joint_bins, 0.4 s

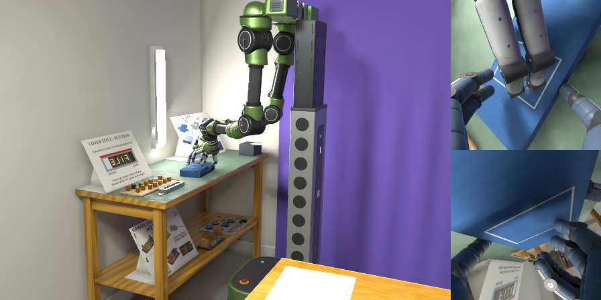R joints -9 3 78 24 -44 -151, 518 -27 51, -6 67 -74, -94 21 27, 75, tips 0 -52 145, 12 43 147, -12 38 147. L joints -28 -4 91 24 -79 40, 470 -16 61, 58 -17 -80, -77 -44 -46, 82, tips 0 51 145, 12 -48 147, -12 -48 147. Torso joints 718. Base. Camera -692 2249 618, 40 -90 -19, -91 -41 1

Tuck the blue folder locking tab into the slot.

128 128 128 128 128 128 157 128 122 128 128 134 128 128 134 129 129 129 127 128 128 127 133 128 126 129 128 128 128 128 128 128 128 128 128 128
